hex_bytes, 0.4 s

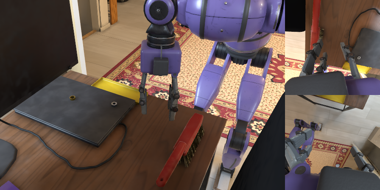R -43 291 997, 0 100 0, -89 0 46, 128. L 45 444 554, 0 99 -13, -100 0 3, 56. Camera 575, 1 59 80, 100 -1 0

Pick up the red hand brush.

800801800800800800001C9767089D74886CC5F904
